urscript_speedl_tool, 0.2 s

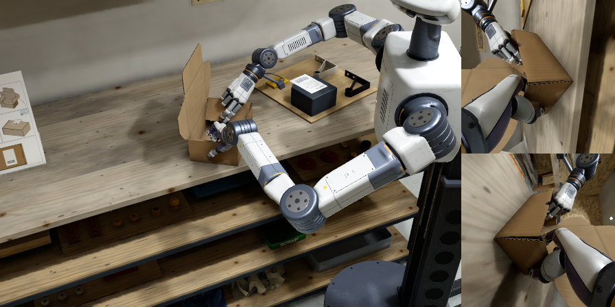R -50 1067 1628, -65 76 5, -18 -9 -98, 62, tips 15 15 124, 24 99 126, 6 85 125, -10 40 66, -22 39 60. L -95 1078 1422, -64 76 11, -18 0 -98, 10, tips 14 -33 124, 23 -58 124, 6 -58 123, -11 -44 55, -22 -42 51. Base. Camera 1121, -2 61 79, 100 3 0

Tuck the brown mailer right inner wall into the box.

speedl(in_tool([0.010, -0.011, -0.001, 0.24, -0.03, 0.01]), a=5) # right
rq_move(95) # right
set_thumb([0.000, 0.000, 0.000]) # right
set_index([0.000, 0.000, 0.000]) # right
set_middle([0.000, 0.000, 0.000]) # right
set_ring([0.000, 0.000, 0.000]) # right
set_little([0.000, 0.000, 0.000]) # right
speedl(in_tool([0.000, 0.000, 0.000, 0.00, 0.00, 0.00]), a=5) # left
rq_move(236) # left
set_thumb([0.000, 0.000, 0.000]) # left
set_index([0.000, 0.000, 0.000]) # left
set_middle([0.000, 0.000, 0.000]) # left
set_ring([0.000, 0.000, 0.000]) # left
set_little([0.000, 0.000, 0.000]) # left
set_base([0.000, 0.000, 0.00])
